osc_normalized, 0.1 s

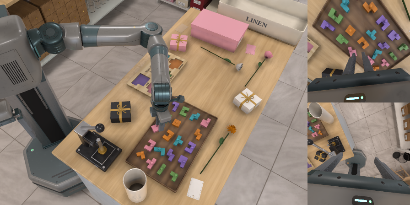R 520 1 402, 0 0 -100, 0 -100 0, 128. L 519 539 85, -1 -1 -100, 99 -12 -1, 25. Base. Camera 1048 244 1142, -51 25 -82, 45 89 0

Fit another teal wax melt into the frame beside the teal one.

[0.000, 0.000, 0.000, 0.000, 0.000, 0.000, -1.00, 0.089, -0.049, -0.015, 0.005, 0.002, -0.005, 0.61, 0.000, 0.000, 0.000]
